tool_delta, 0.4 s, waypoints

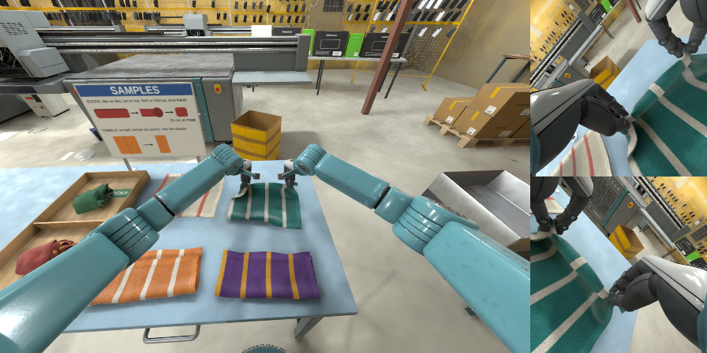R 94 486 504, -1 100 4, -18 -4 98, 0, tips 10 37 124, 21 51 125, 3 53 127. L -74 486 505, 1 100 4, -17 4 -98, 1, tips 15 -34 125, 22 -50 126, 5 -50 126. Base. Head 0 42. Camera 1383, 0 67 74, 100 0 0

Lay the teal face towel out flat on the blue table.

R494534549505500500500t509537481i498480489m502484491 L493466549496500500499t506461481i496526486m501513492 B500500500 E501499
